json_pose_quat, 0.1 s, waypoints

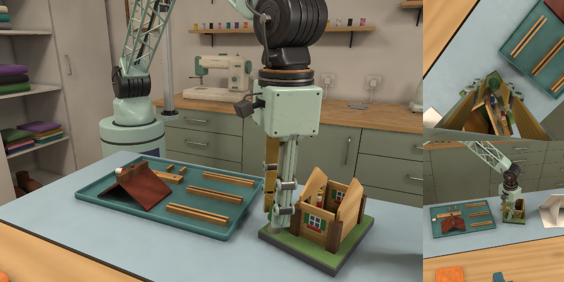R 954 -110 73, 0 1 -100, -86 52 0, 42. Base. Camera 1274 -512 382, -75 57 -32, 61 79 0
{"arm": {"position": [0.954, -0.110, 0.073], "rotation": [0.003, -0.491, 0.871, 0.002], "gripper": 0.042}, "base": [0.000, 0.000, 0.000]}

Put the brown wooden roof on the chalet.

{"arm": {"position": [0.954, -0.110, 0.086], "rotation": [-0.002, -0.491, 0.871, 0.001]}}
